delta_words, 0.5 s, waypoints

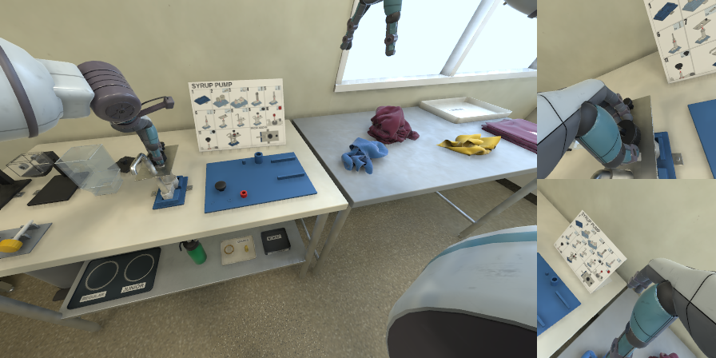R 279 67 631, 0 100 0, -54 0 84, 119, tips 21 -14 152, 30 130 154, 6 130 155. L -363 338 480, 0 100 -1, 57 0 -82, 44, tips 22 -26 153, 34 -89 154, 9 -91 155. Base. Camera 479, 0 68 73, 100 0 0

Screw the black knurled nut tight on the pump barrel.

R right 0t500500500 L right 1 away 1 ccw 36 open 7t500505500i500496500m500496500 B500500500
